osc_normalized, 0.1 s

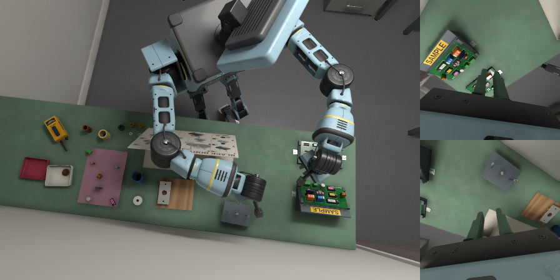R 576 -163 229, 0 -1 -100, 12 -99 1, 27. L 605 91 234, 0 -1 -100, -100 -6 0, 15. Base. Camera 555 -304 1302, -20 10 -97, 43 90 0

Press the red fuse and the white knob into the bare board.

[0.000, 0.000, 0.000, 0.000, 0.000, 0.000, 0.50, 0.000, 0.000, 0.000, 0.000, 0.000, 0.000, 0.72, -0.037, -0.097, -0.028]
